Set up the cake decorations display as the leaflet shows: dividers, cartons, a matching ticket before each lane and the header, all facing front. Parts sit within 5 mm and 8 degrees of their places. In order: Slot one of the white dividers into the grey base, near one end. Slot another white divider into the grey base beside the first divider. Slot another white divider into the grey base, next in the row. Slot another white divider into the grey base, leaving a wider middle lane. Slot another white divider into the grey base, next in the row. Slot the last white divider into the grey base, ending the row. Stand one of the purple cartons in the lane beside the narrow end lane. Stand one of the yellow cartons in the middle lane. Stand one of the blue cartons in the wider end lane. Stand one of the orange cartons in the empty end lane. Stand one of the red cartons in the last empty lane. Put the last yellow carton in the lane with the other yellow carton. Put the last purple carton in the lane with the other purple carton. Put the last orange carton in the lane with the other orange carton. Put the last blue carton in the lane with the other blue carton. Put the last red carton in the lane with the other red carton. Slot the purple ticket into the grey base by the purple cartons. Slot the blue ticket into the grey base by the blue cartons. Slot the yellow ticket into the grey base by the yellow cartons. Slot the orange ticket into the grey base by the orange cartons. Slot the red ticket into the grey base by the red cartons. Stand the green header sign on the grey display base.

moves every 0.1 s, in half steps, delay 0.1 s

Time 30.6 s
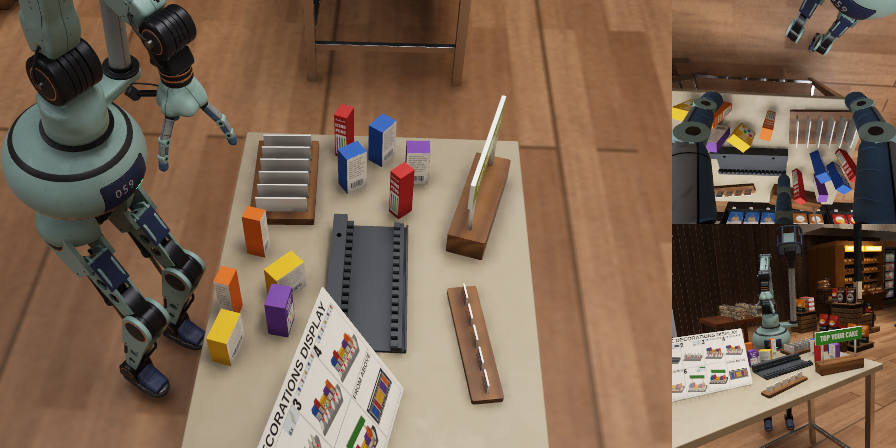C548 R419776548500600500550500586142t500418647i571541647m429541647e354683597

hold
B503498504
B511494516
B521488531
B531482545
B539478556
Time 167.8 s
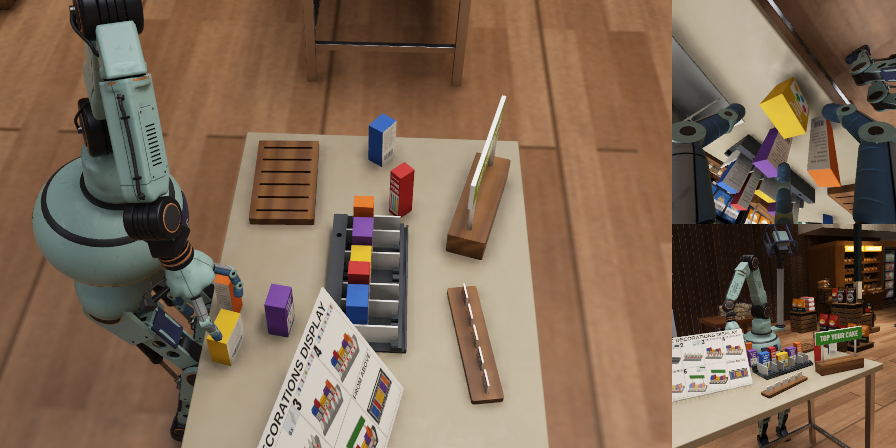C548 R434815473528596492479514597097t500443647i549528647m451528646e402689533

R500510500
R500520500
R500530500
R500538500
R500540500497500500500
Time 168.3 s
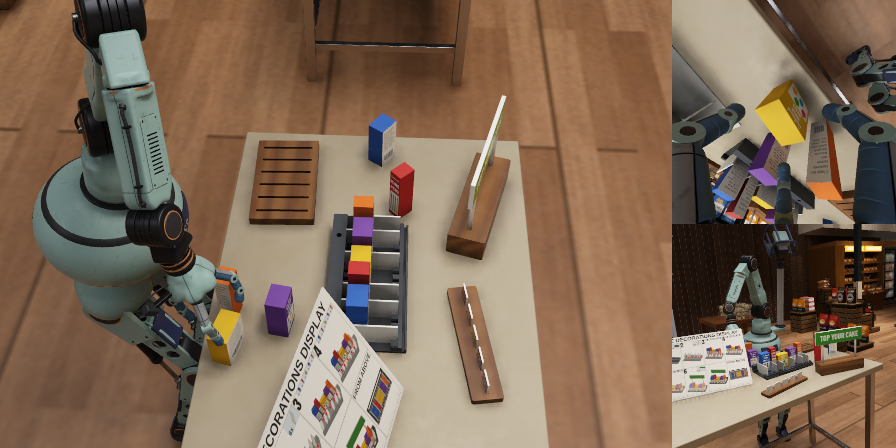C548 R434820473528596492479514597097t500443647i549528647m451528646e403691530

R500536500
R499526501
R500516500
R500506500
hold
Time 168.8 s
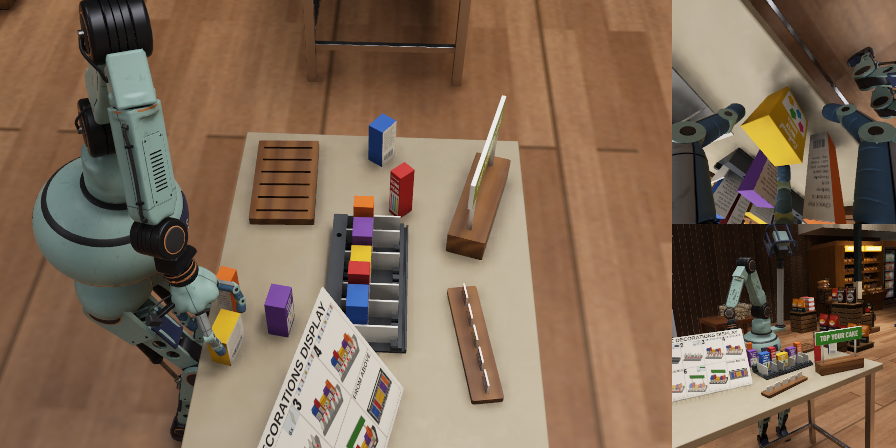C548 R434828473528596491478516596097t500443647i549528647m451528646e406694524

hold
Rt500506500i496498500m505497500
hold
Ri496498500
Rt500503500i496498500m505497500
Rt500504500i496498500m504498500
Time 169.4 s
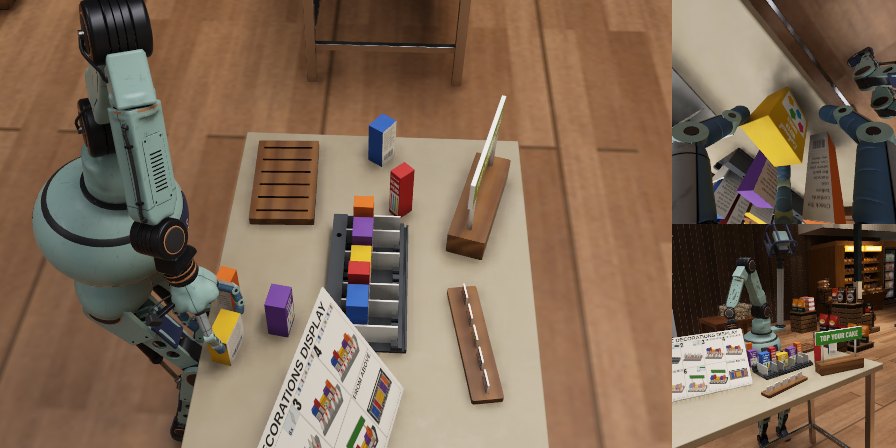C548 R434828473528595491479516596087t500449647i545526647m456525646e406694524

Rt500504500i496498500m504498500
Rt500499500i496497500m500500501
Rt500499500i496497500
Ri496497500
Ri496498500
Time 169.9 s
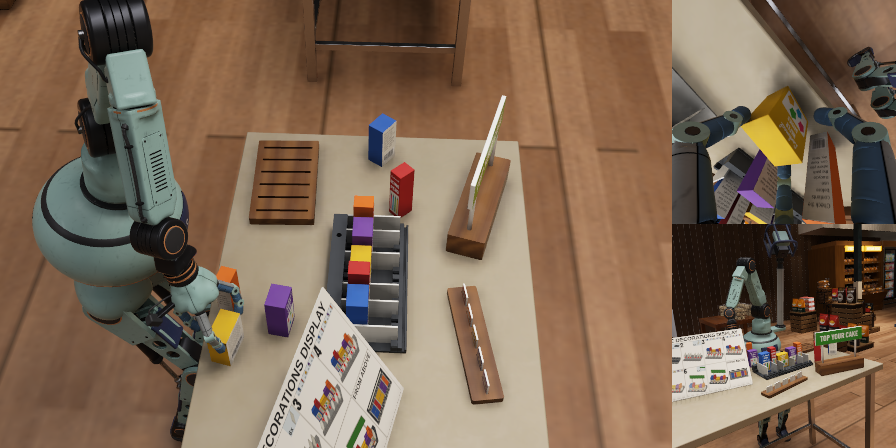C548 R434828473528595491479516596081t500450647i539522647m457525647e406694524

Ri495498500m500500499
Ri495498500
Ri495498500
Ri496497500
Ri495497500
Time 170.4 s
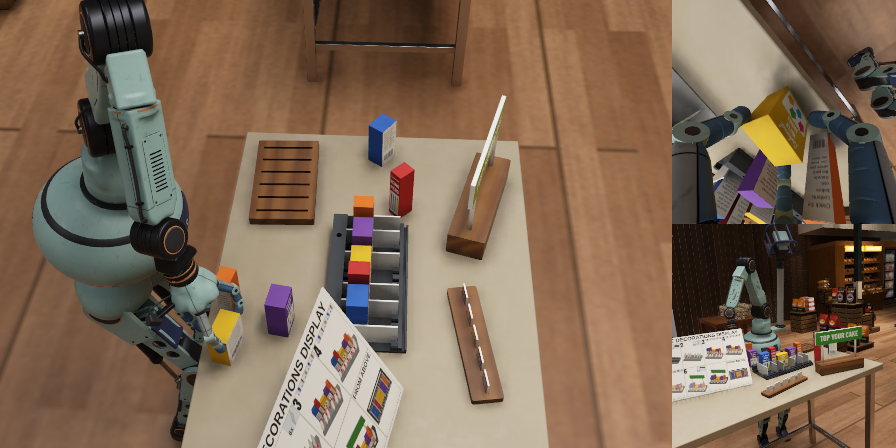C548 R434828473528595491479516596077t500450647i533519647m457525646e406694524

Ri495497500
Ri495497500
Ri495497500
Ri495497500
Ri495497500
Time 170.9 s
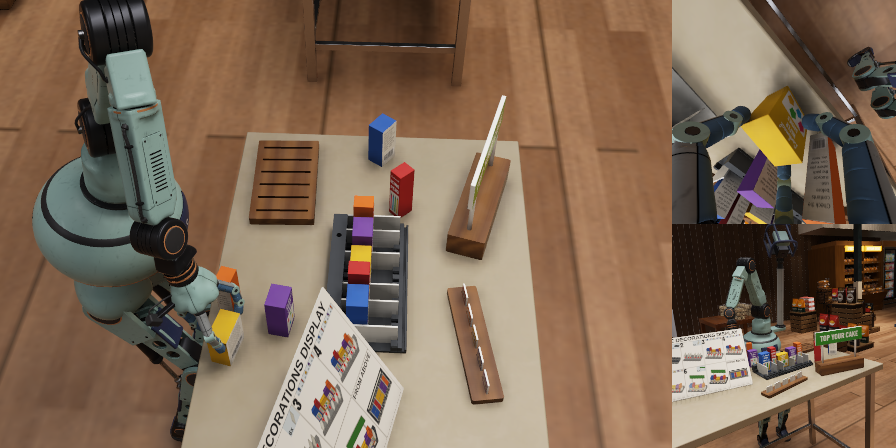C548 R434828473528595491479516596072t500449647i527516647m457525646e406694524

Ri495497500
Ri495497500
Ri495497500
Ri495497500
Ri495497500
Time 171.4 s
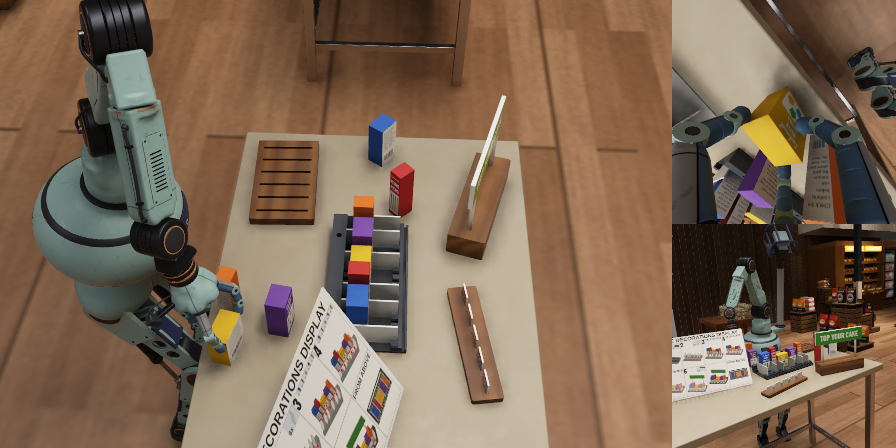C548 R434828473528595491479516596066t500449647i519511647m457525646e406694524

Ri495497500
Ri495497500
Ri495497500
Ri495497500
Ri495497499
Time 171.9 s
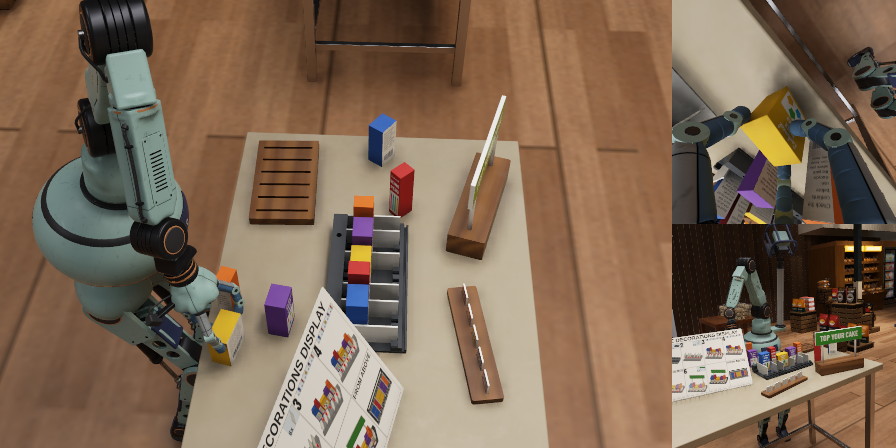C548 R434828473528595491479516596061t500449647i512507647m457525646e406694524

Ri494497499
Ri495497499
Ri495497500
Ri496497500
Rt500503500i498499499m503498500
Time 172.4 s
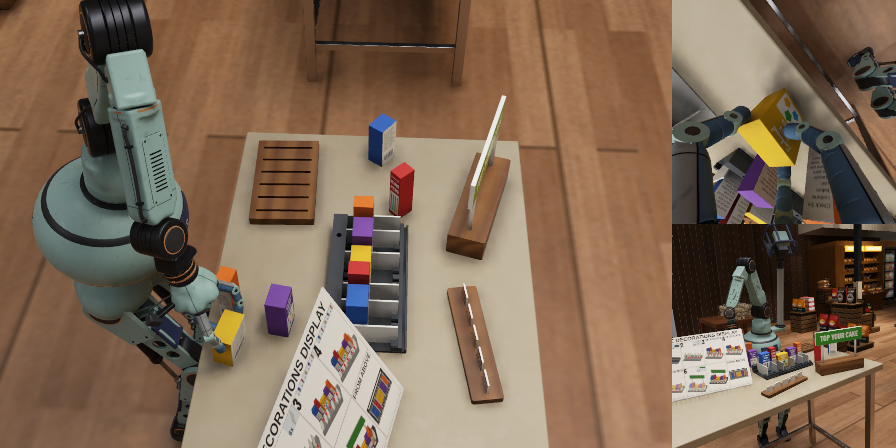C548 R434828473528595491479516596056t500449647i506504647m457525646e406694524

Rt500507499i494496495m509494499
Rt500512498i490494492m514492498
Ri490494493m514492498
Rm513492498
hold
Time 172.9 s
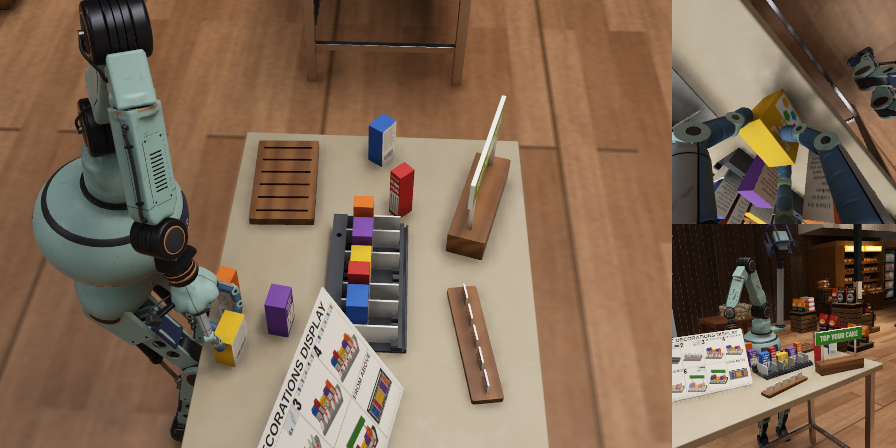C548 R434828473528595491479516596050t500452646i504502645m460525646e406694524

Ri492495495
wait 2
R500494500
R501484501
R504462501499494501500
R510442504497486503500
R525422511493468507500i492496495m511491498
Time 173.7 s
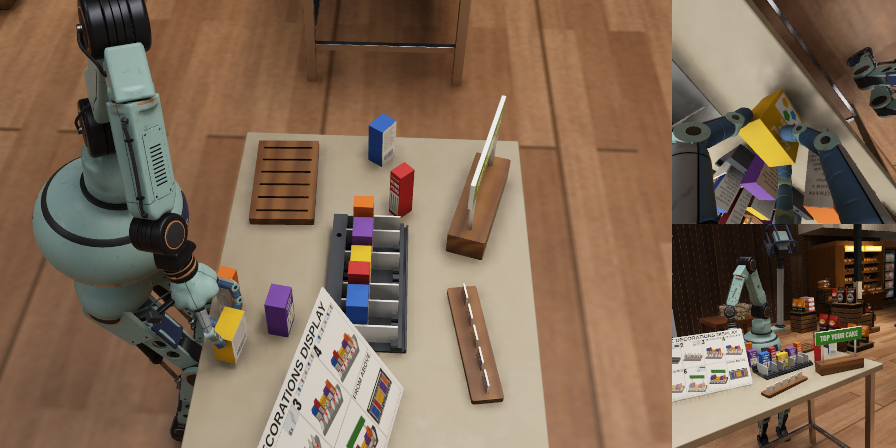C548 R434824473528596491477516596050t500452646i504502645m460525646e404692527

R539406516488450513500
R548396519487436518500
R554394521488428519500
R556390521488424519500
R559394521491422519500
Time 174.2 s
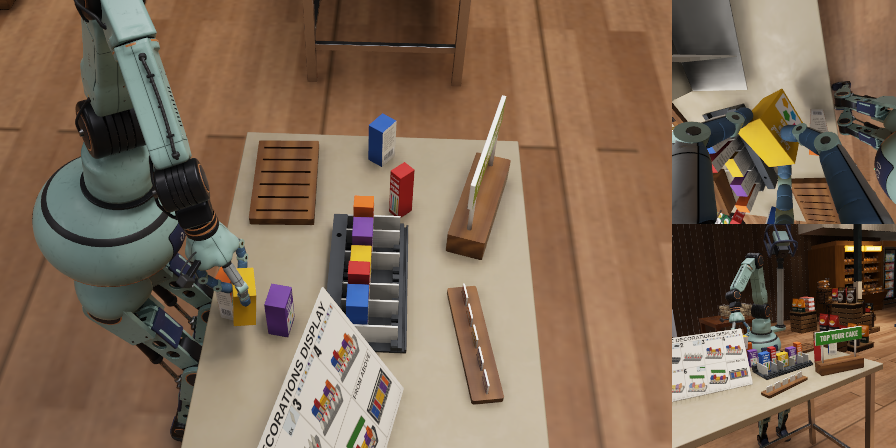C548 R446795478518598493427518566050t500453646i504502645m460524646e399686548

R568410526494422519500
R581432532495422517500
R597460539498422517500
R609484544499422516500
R617496546502422515500i493497496m511491498
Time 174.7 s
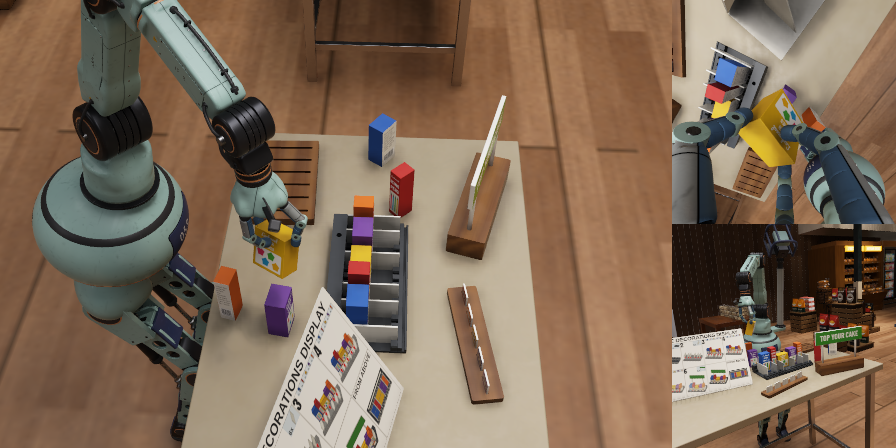C548 R468776487504600495400504498050t500453646i504502645m460524646e406688546

R617500546504422517500
R619502547505422515500
R617502549508422512500
R616502548511422512500
R614506546512422514500
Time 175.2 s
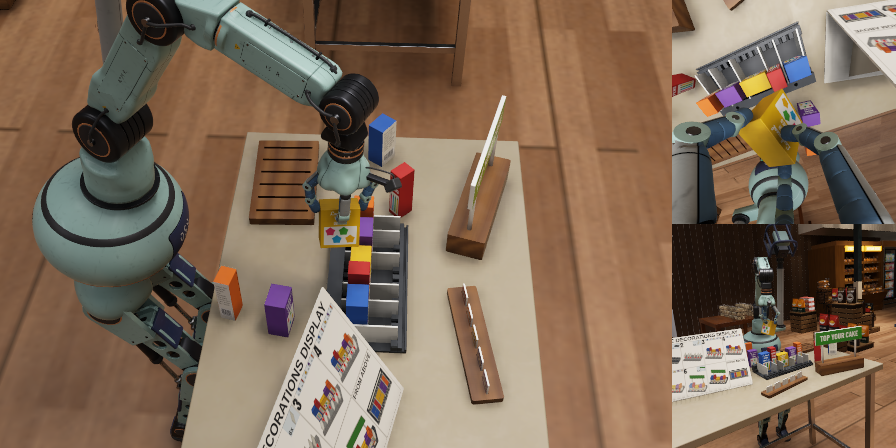C548 R500775500491600497429492430050t500453646i504502645m460524646e431701540

R606520541514424515500
R587538535515424513500
R554570521519424512500
R525598509522424512500
R508610500520430510500
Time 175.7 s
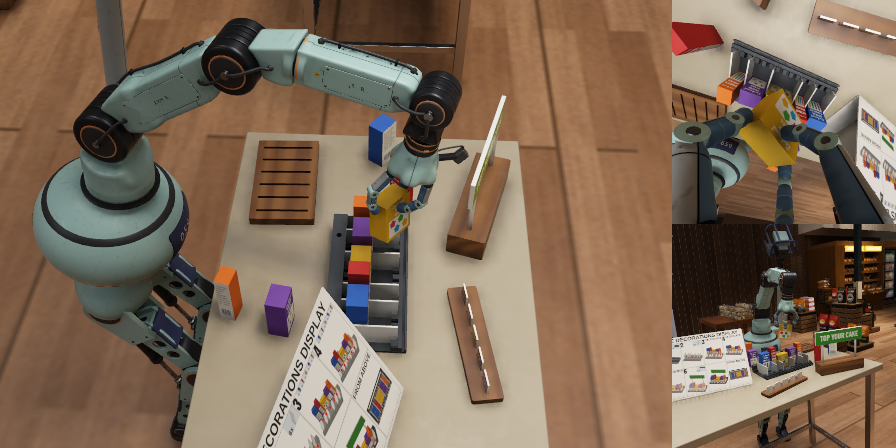C548 R521787510478598500496499400050t500453646i504502645m460524646e454725537

R503610500520434510500
R501586501516448509500i494497497m511490498
R500556500510466504500
R499526499504484501500
hold
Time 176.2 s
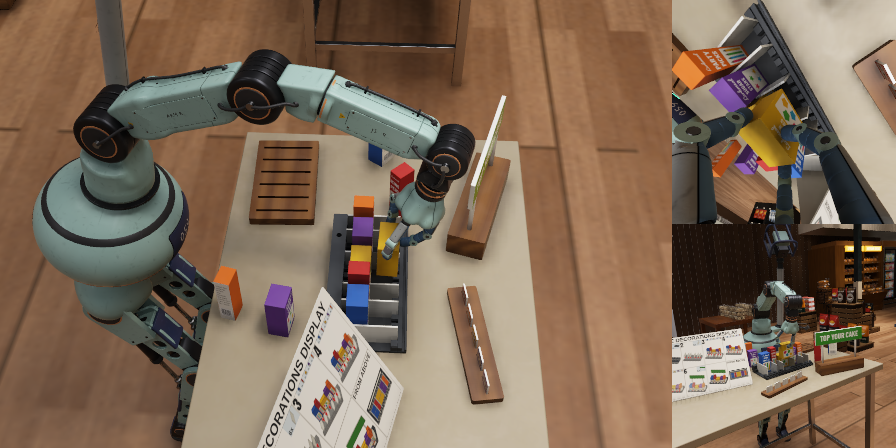C548 R522809510470595502542515410050t500453646i504502645m460524646e459734536

hold
hold
R499502501501500499500
R496506502
R494512500500500497500
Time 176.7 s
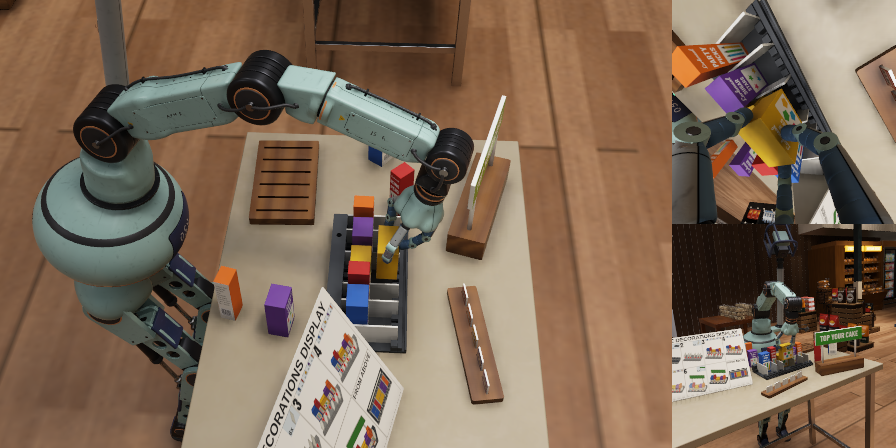C548 R521810510470596502542515411050t500453646i504502645m460524646e459734536

R494520500500500497500
R494526500
R494528500
R493532499
R494532500
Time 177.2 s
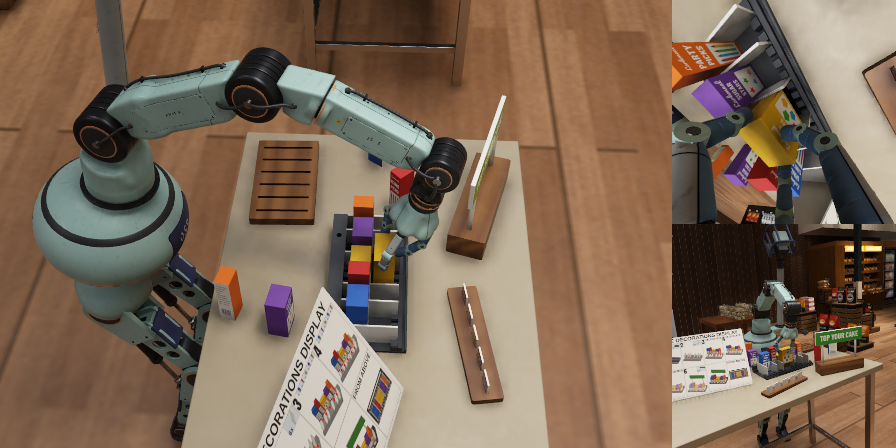C548 R520816510472596502542514411050t500453646i504502645m460524646e458733536

R496530502
R499528501
R501526499
R501522499
R500514500
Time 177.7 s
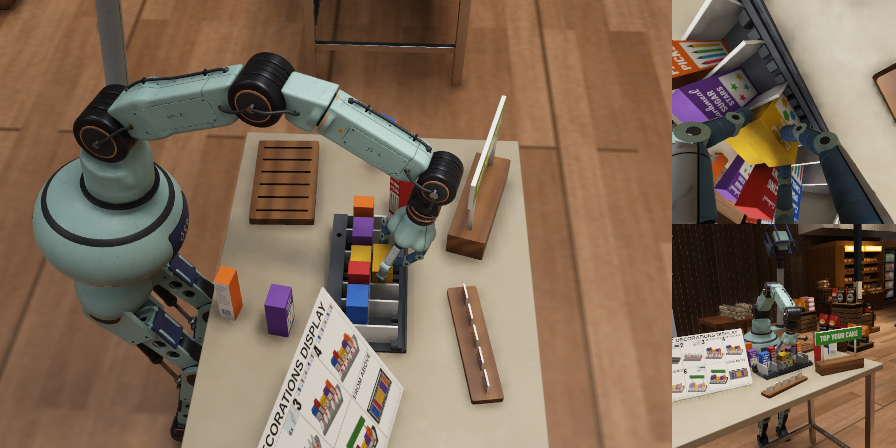C548 R519825510472596502542514411050t500453646i504502645m460524646e460736535

R500510500
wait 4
Rt500507500i496498498m509493499
Rt500502500i499499499m503498500
Rt500499500i501501500m499501500
Rt500497500i503502500m497502500
Rt500495500i504503500m496502500
Rt500484500i526515501m486507500
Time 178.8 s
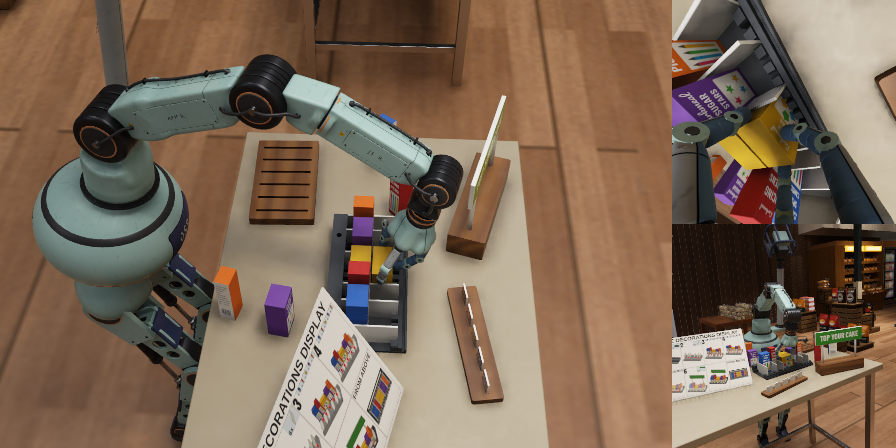C548 R519826510472596502542514411055t500450646i505503645m457525646e460736535

Rt500486500i532519502m489506500
Rt500494500i535520501m494503500
Rt500505500i524514500m503498500
Rt500510500m507496500
Rt500508500
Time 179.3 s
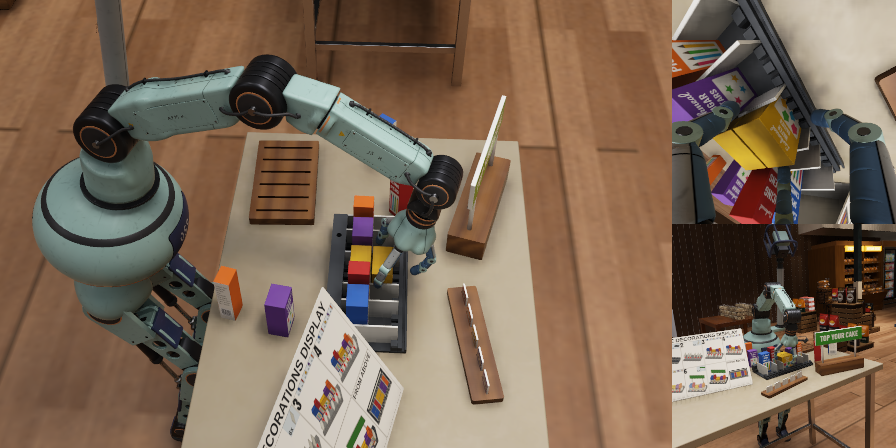C548 R519826510472596502542514411096t500439646i540523647m448530647e460736535

hold
hold
R500492500
R500482500t500504500i496497500m504497500
R500462500
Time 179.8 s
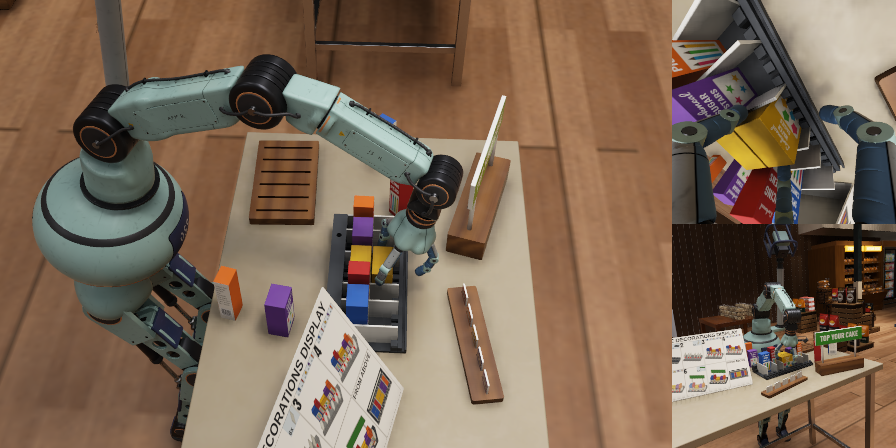C548 R519825510472596502542514411091t500446646i546526647m454527647e460735535

R500442500i496497500m504497500
R499420499500502500500t500505500i496498500m504498500
R493408496500504500500t500505500m504498500
R471420487501506501500t500503500i496498500m504498500
R446442476501506501500t500506500i491495499m509495499
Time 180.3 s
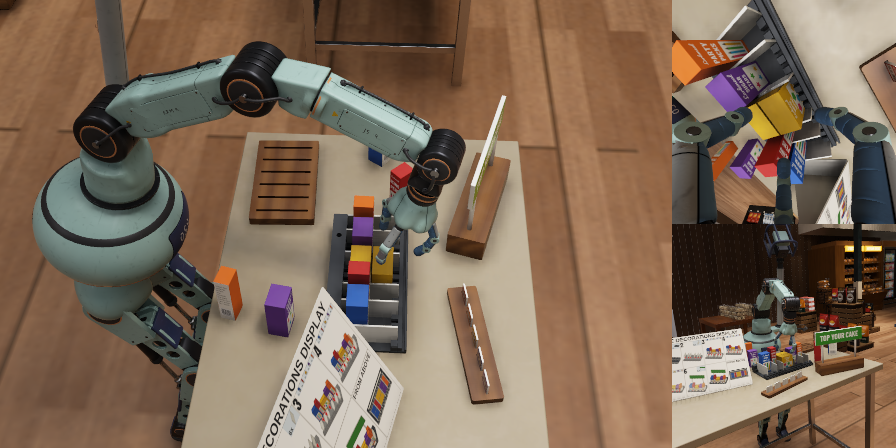C548 R519808509472596502541514410078t500453646i541523647m459523647e456729536

R419466465500506500500t500502500i497498500m503499500
R398488455499506501500t500501500i501501500m499501500
R387498449500506503500t500498500
R388502451501506501500
R395514452499508501500
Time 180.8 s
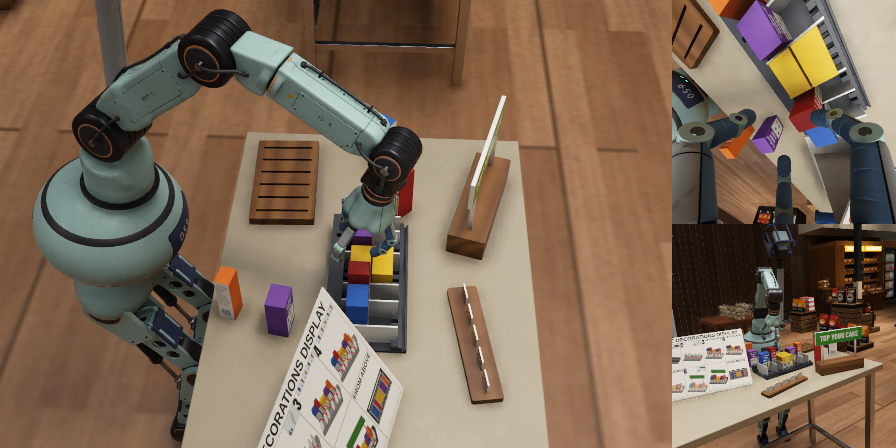C548 R496800499472596504536514408072t500456647i537522646m462522646e440710534

R401528454499508501500
R411548461500506503500
R423562466500504503500
R446554476499504501500
R467536483
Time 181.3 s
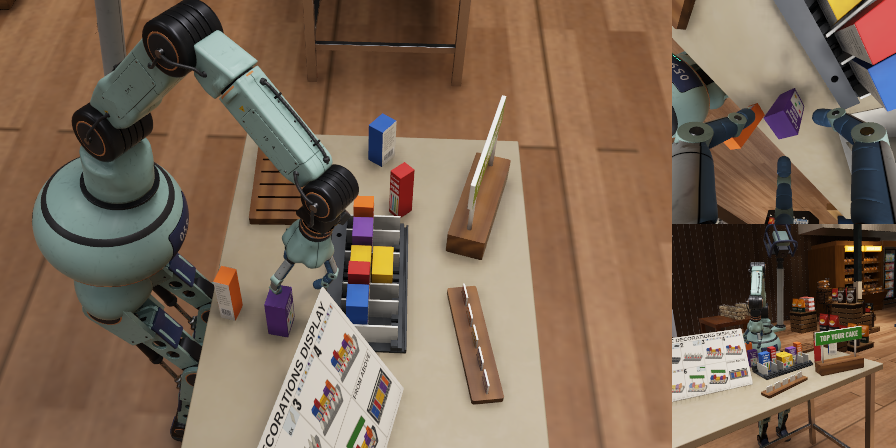C548 R468811487471596506530515406074t500455646i539522646m461523646e430704529

R485518492
R496506499500500500500
hold
hold
R500508500
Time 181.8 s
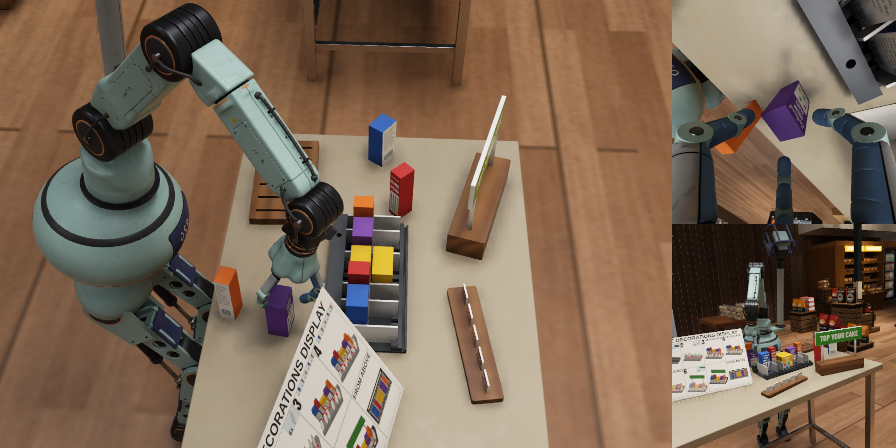C548 R465815486472596506529515405074t500455646i539522646m461523646e429704528

R500520500
R500530500500498500500
R501536501
R501528501
R500516500
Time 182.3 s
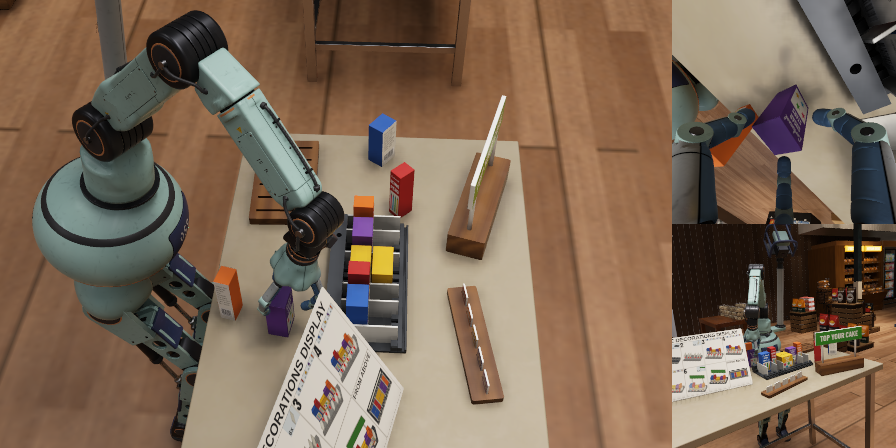C548 R465821486471596506530515406074t500455646i539522646m461523646e432706526

hold
hold
R500500500t500505500i496497500m504497500
hold
Rt500505500
Rt500505500i496498500m504498500
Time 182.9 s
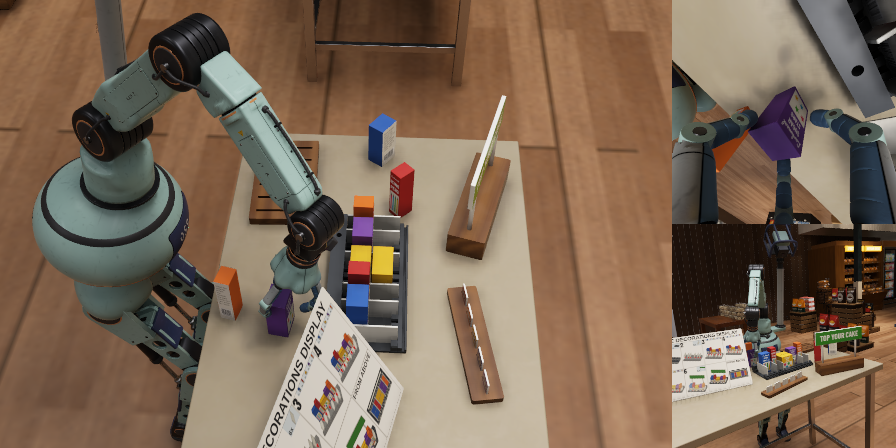C548 R465823486472596506530514406066t500459647i535520647m464520647e433707526

Rt500505500i496498500m504498500
Rt500505500i496498500m504498500
Rt500501500i496498500m504498500
Rt500499500i496498500m499500500
Ri496498500
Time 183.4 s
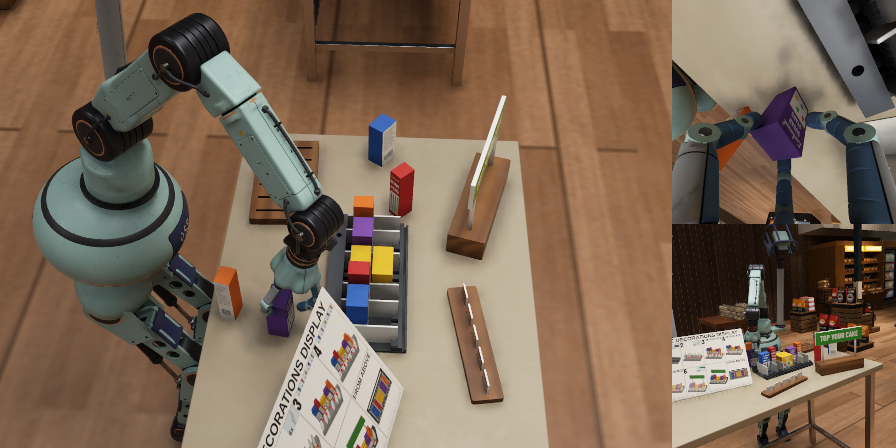C548 R465823486472596506530514406058t500462647i530517646m467519647e432707526

Ri496498500m499500500
Ri496498500
Ri496498500
Ri496498500
Ri496498500
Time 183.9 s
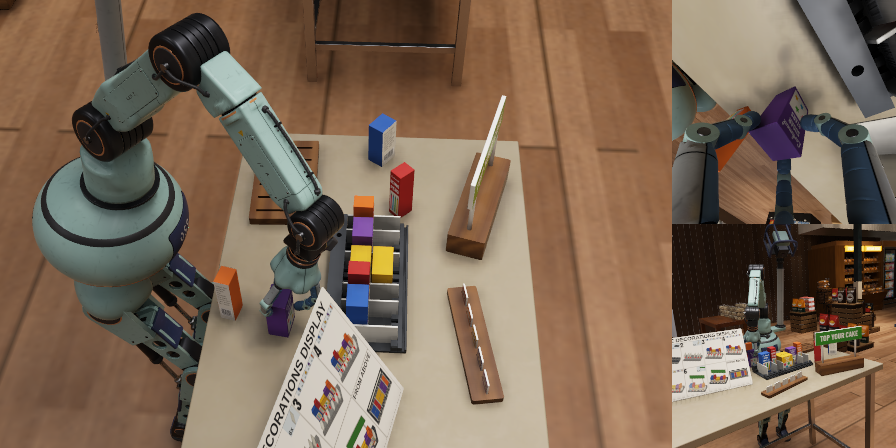C548 R465823486472596506530514406055t500462647i525514646m466520647e432707526

Ri496498500
Ri496497500
Ri496497500
Ri496497500
Ri496498500
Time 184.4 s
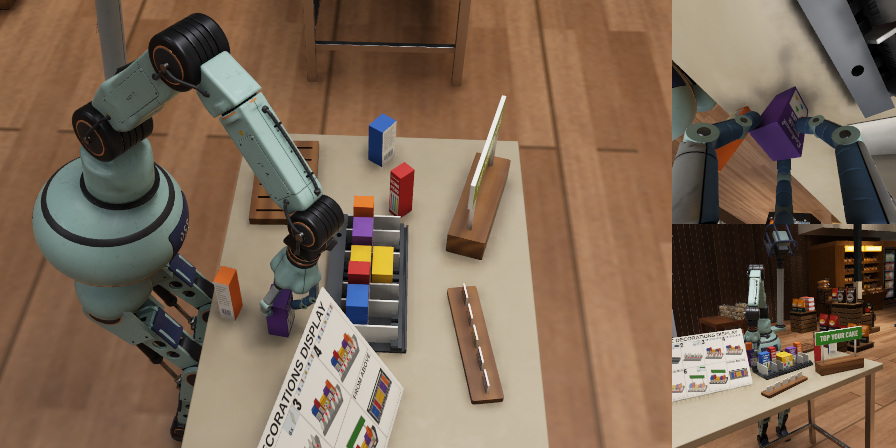C548 R465823486472596506530514406051t500462647i520511647m466520647e432707526

Ri496498500
Ri496498500
Ri495497500
Rt500504499i496498498m505497499
Rt500508498i493496495m510494497
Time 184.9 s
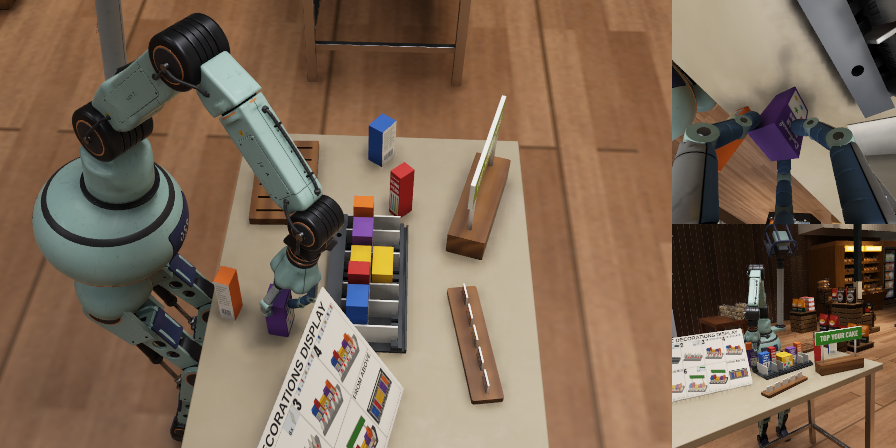C548 R465823486472596506530514406047t500462647i515508647m466520647e432707526

Rt500511497i490494493m514492496
Ri491495495
Rt500510497
Rt500510498m511492497
Rm511491497
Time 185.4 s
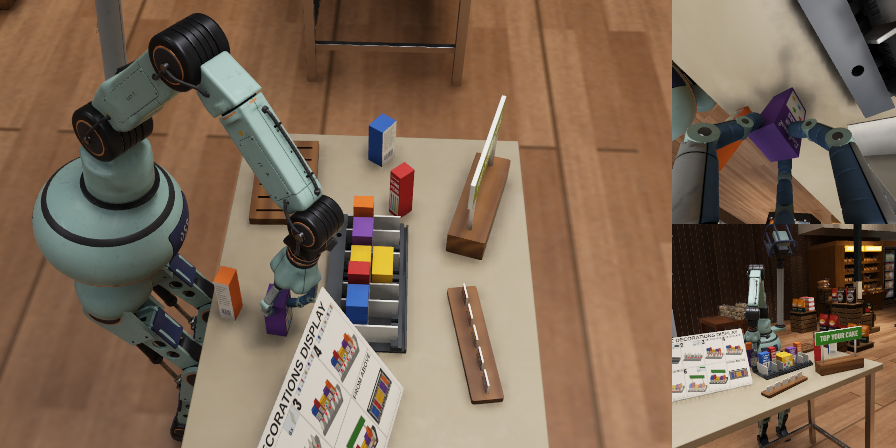C548 R465823486472596506530514406042t500464646i512507645m469519646e433707526

hold
R500494500
R499484501
R500466506
R505450512
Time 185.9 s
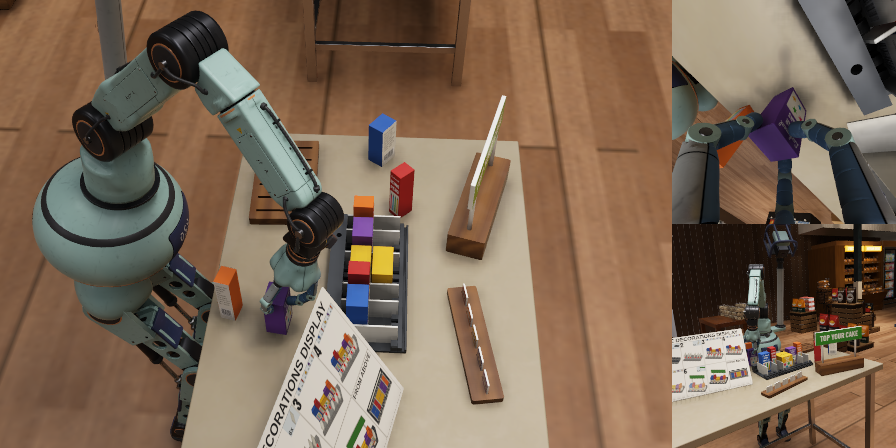C548 R465820486472596506530514406042t500464646i512507645m469519646e432707526

R511432529500498500500
R517422550
R523416567500496500500
R528416574
R537424576501496501500
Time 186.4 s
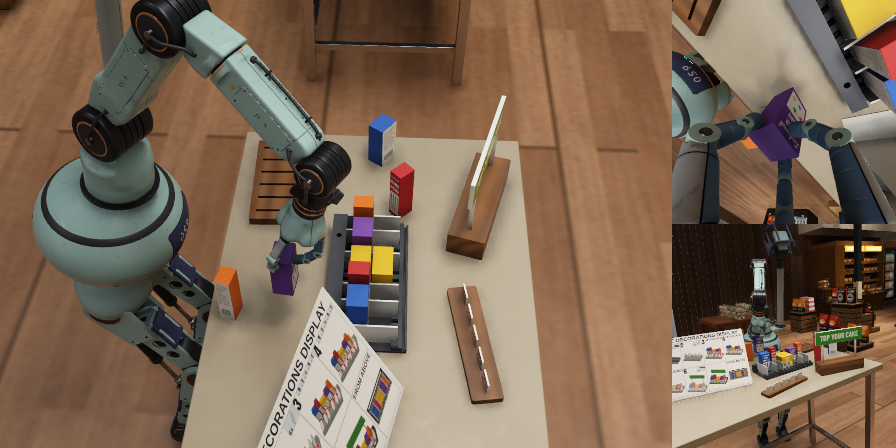C548 R470800498472596504532514406042t500464646i512507645m469519646e425698536

R548438572501496501500
R569462567500496500500t500510497i493496497m511490496
R585484561
R599496548501496501500
R610500539
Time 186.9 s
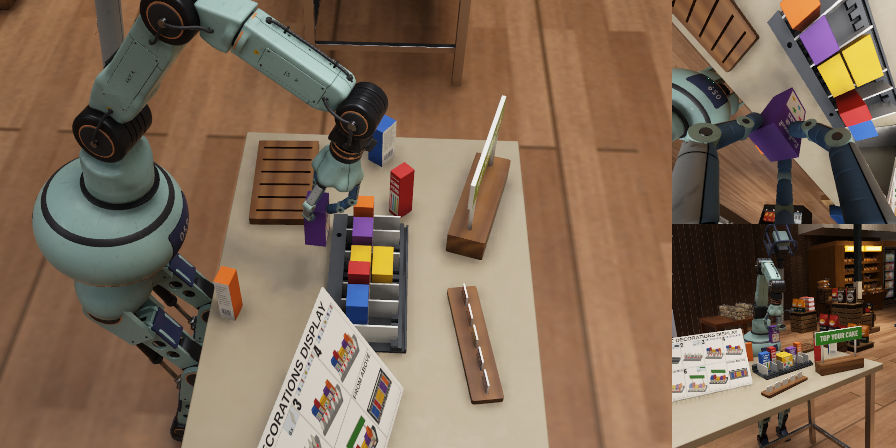C548 R491788518471596503536514408041t500464646i512507645m469519646e432700545

R614502532501496499500
R618502528501496499500
R616504523501496499500
R610512518
R586534515500496497500
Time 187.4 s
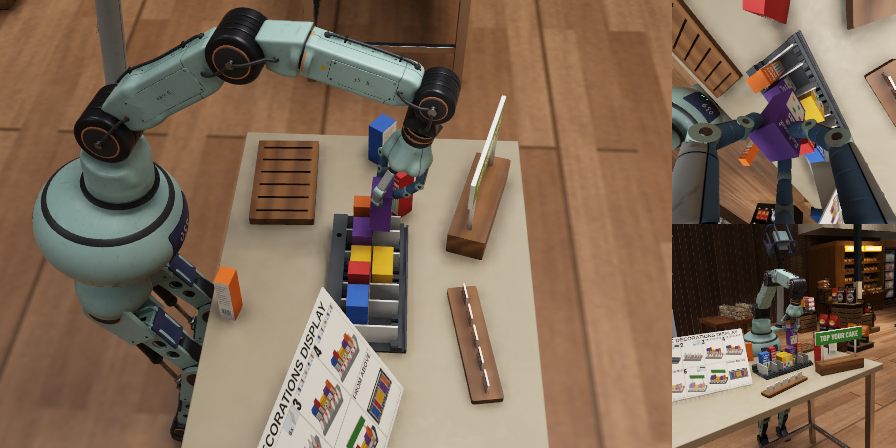C548 R522789526471596503539514409041t500464646i512507645m469519646e455724544

R556556510499496499500
R517564505500496500500
R486560501
R466538499
R459516501
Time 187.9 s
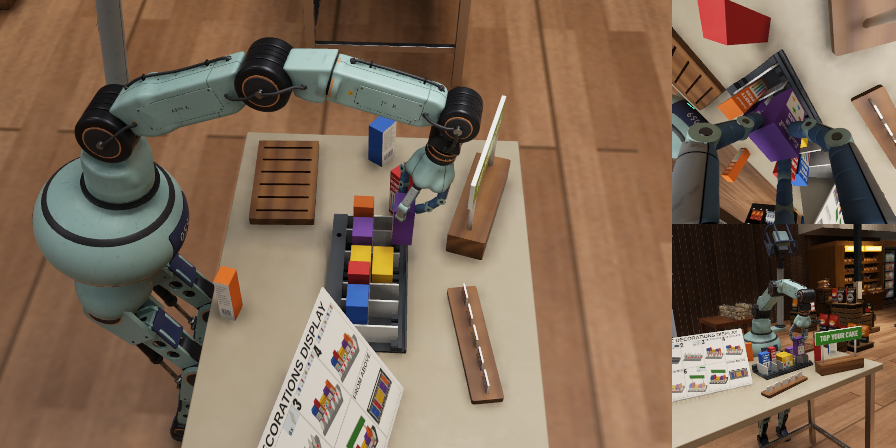C548 R526803527471596502541514410041t500464646i512507645m469519646e461734544

R465504500
R475500501
R489500501i494497497m511489495
hold
R500500500
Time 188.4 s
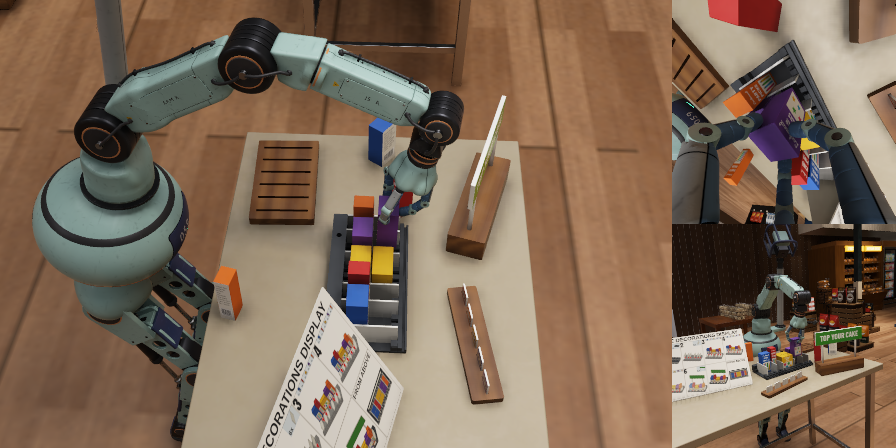C548 R520804527472596502541514410041t500464646i512507645m469519646e455724545

hold
hold
R497502500500498497500
R497506500498498496500
R497512500
R496516502
